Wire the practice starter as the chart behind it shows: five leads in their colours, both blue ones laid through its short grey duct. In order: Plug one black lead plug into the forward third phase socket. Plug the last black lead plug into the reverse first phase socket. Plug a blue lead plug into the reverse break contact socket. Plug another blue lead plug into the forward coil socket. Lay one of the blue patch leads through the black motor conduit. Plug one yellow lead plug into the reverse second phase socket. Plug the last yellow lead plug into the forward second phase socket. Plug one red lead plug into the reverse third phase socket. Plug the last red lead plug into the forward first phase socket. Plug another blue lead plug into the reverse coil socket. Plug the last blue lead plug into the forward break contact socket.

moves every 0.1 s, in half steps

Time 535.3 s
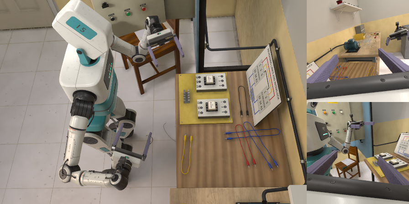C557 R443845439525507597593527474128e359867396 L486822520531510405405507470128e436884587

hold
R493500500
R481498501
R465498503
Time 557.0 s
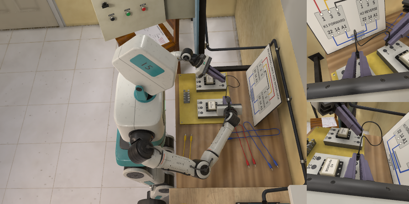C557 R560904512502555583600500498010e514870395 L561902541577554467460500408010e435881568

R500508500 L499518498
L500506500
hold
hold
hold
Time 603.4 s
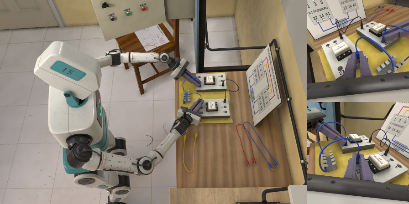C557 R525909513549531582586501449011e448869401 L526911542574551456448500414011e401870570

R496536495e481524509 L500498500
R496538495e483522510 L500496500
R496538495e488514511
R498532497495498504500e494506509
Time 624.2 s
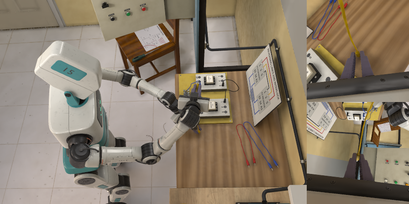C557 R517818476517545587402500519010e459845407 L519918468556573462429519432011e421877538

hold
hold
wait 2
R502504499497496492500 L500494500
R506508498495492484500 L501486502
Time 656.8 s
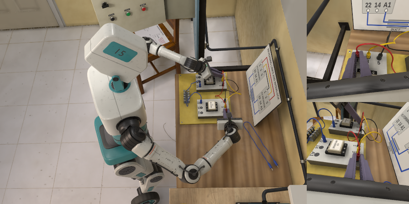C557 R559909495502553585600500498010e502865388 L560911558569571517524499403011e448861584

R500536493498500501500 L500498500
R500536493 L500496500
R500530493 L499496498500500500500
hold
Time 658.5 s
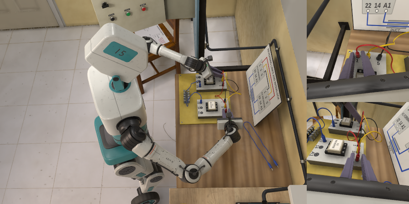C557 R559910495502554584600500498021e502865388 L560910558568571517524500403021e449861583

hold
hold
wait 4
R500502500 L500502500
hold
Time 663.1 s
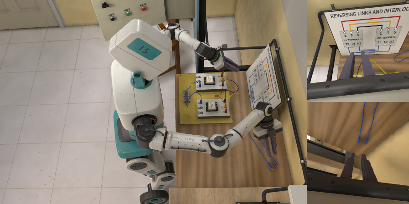C557 R606896420521584450593499537021e534831406 L575867535570571505508500400021e491845591

hold
hold
R500508500
R502518499
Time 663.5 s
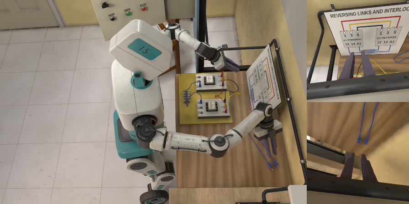C557 R606897420520584450593499537021e534832406 L575868535570571505508500400021e491845591

R502534499
R502544499498500501500
R502548499
R502544499
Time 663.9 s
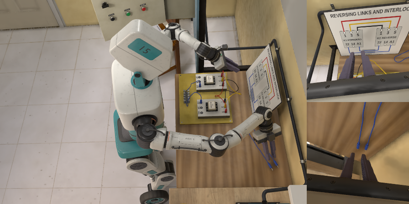C557 R606907419520584449593500537021e534836409 L575868535570571505508500400021e491845591

R502528499
R500516500
hold
hold
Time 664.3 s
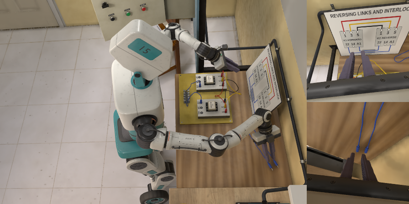C557 R607910419520584449593500537021e534838410 L575868535570571505508500400021e491845591

hold
hold
hold
R500498500
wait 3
R500506497
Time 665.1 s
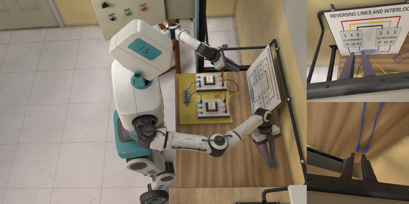C557 R607910419520584449593500537021e534838410 L575868535570571505508500400021e491845591

R501514494
R502528489
R502536486
R502538486
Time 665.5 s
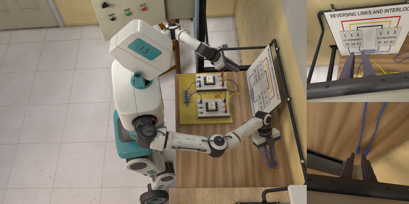C557 R607915417520584449593500537021e533840410 L575868535570571505508500400021e491845591

R503532490
R501528494
R500522497
R500514500
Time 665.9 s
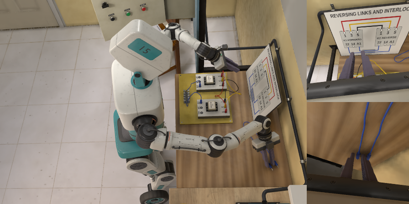C557 R607922415520584449593500537021e532844412 L575868535570571505508500400021e491845591

R500510500
hold
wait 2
R500504500500500500479
hold
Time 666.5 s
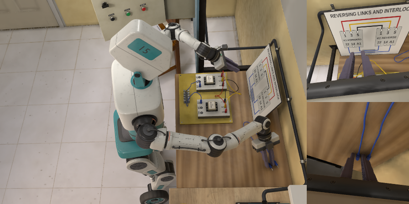C557 R607922415520584449593500537021e532844412 L575868535570571505508500400021e491845591

hold
hold
hold
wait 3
R500494500 L499502496500502500509
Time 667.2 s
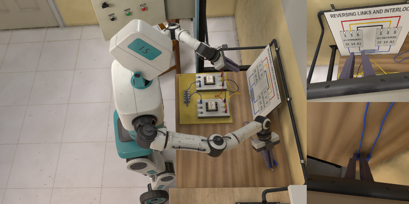C557 R607922416520584449593500537010e532844412 L575868535570571505508500400021e491845591

R502480499 L497502490501506502500
R505452496497498500500 L492504479500510503500
R508422494494496499500 L488504469501514504500
R516394491490492497500 L484508465499518506500
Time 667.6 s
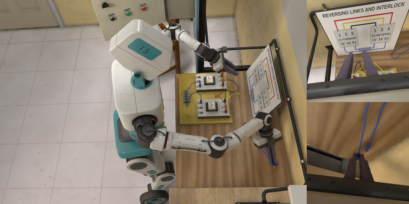C557 R609909415522582447592500539010e533839409 L573869530568573499499500400030e491845591

R521374487485488496500 L483508460499520506500
R525360484482486496500 L482510459499520506500
R530354483481484494500 L481510457501520504500
R530354483479484495500 L482510459501520504500
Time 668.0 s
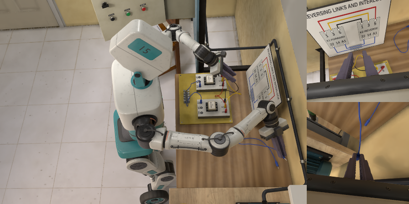C557 R615878411532573440587502550010e534825405 L570871521564576489483500401030e492846590

R529356486480484497500 L482510459499520506500
R531356488483482497500 L483510460498520504500
R529358486483482497500 L482512459498522504500
R526360488485484496500 L482512459500522503500
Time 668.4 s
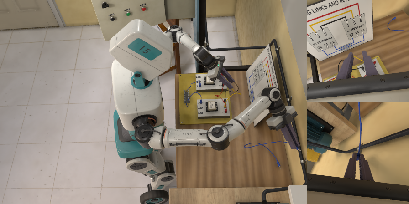C557 R621846408542565436579508560010e533810406 L566873511559578478468498405030e493847588

R522362493485484496500e491450511 L483512460500520503500
R518366497486482498500 L483512460500520503500
R514372502486482498500 L482514459497520502500
R509382506488484497500 L482514459497520502500
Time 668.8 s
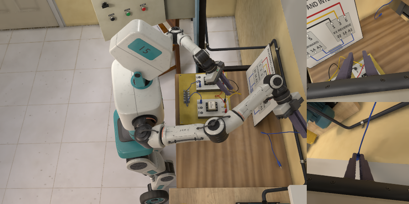C557 R625817408551557436571513569010e531798409 L562876502554578469454496411030e494849587

R506396508489484498500 L482514461498520501500
R506410508490482500500 L483514460498520501500
R506424508490482500500 L482514459496520501500
R506432508492484499500 L482516461497520500500
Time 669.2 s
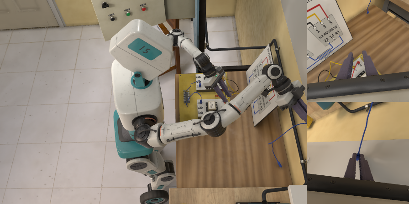C557 R626798410560553440561518577010e528789411 L558879493548578459441495420030e495851585

R506436508492484499500 L483516463497520500500
R504438509494482499500 L483516460497520500500
R503438508496482501500 L483516460497520500500
R502440506497484500500 L482516461494520499500
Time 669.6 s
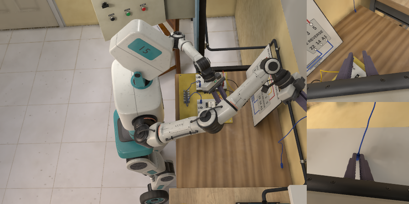C557 R627784412567550446551522583011e525784412 L555883484541577451429493430030e495853582

R497444510496484498500 L483516463494518499500
R480452507496484498500 L483516463496518498500
R461466504500484500500 L482516461496518498500
R438480500502484499500 L482518461496518498500
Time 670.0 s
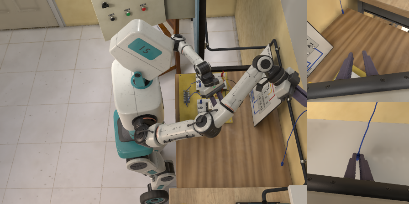C557 R620774413574549454541522589011e521779405 L551887476535575443420492441030e495856580

R418492500500484500500 L483518463496518498500
R408500500503484500500 L483518463496520498500
R406500500504486502500 L484520465495518496500
R406500500506486501500 L484520465493518498500
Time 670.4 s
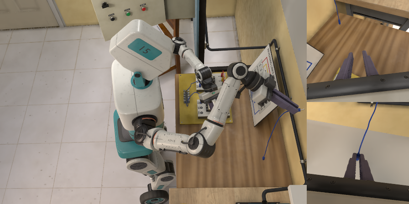C557 R600774413580548464529521593010e513780384 L547891468527572436412492453030e496860577

R406502500506484501500 L484518465493518498500
R404502498507484500500 L484518465495516496500
R403500496509486499500 L481520464495516496500
R403500499510486500500e451506449 L482520466493518498500
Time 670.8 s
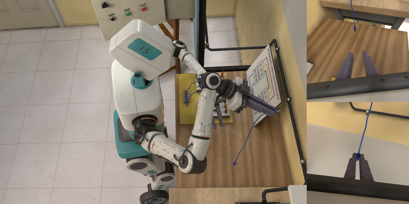C557 R579774412585548477518515597010e505783370 L543895460520568430406492466030e496863573

R403500499510486500500e446504453 L484520467493518498500
R403500499512486499500e441506454 L484522465494516495500
R404500498513486498500e445514456 L484522465494516495500
R409502497513488498500e455520461 L484520467492516496500
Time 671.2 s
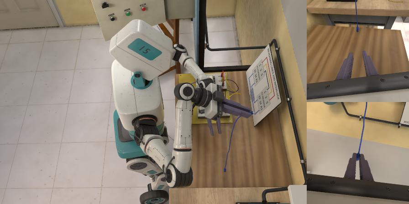C557 R557773412588547490508507599010e492785359 L540900452513564424402494479030e496866569

R418506496513490498500 L484520467492516496500
R436512497509492499500 L484522467492514496500
R457518499507494500500 L484522465494514495500
R478522501 L485524466494514495500
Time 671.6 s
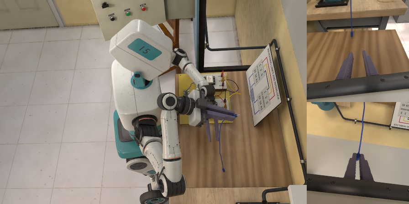C557 R545776411589545498502500600010e486791353 L536905444506559420400497491030e495870564

R493522500 L485522469492514496500
R498518501 L487520472492514496500
R498512501 L488516477495512496500
R500508500 L491512484496508498500
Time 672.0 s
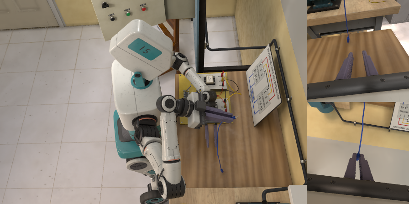C557 R544780411589546498502500600010e485793351 L534909438499555417400500500030e495873559

L495508489496504498500
R500502500
L499500498500500500500
hold
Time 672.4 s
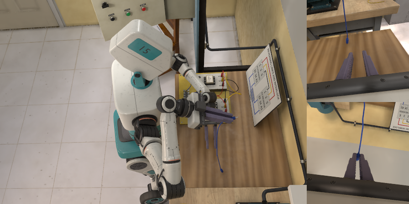C557 R544781411589546498502500600010e485793351 L533910437499554416400500502030e494874558

hold
hold
L507502490499500496500
L516508474496500488500
